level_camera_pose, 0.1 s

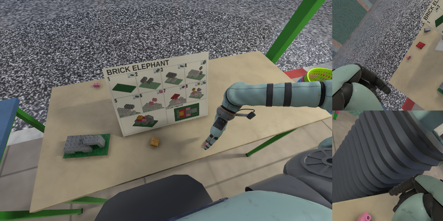R 203 539 228, 0 100 0, -62 0 -79, 61, tips 13 -10 103, 13 89 104, 5 38 68. L -464 195 87, 0 100 0, 0 0 -100, 28, tips 13 -11 104, 13 -67 105, 5 -37 62. Base. Camera 606, 2 83 56, 100 -3 0
R551635307500600500438500421061t500500500i500500500m500500500 L384549272500600500500500400028t500500500i500500500m500500500 B500500500

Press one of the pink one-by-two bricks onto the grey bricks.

Rm500499495 Lm500500499
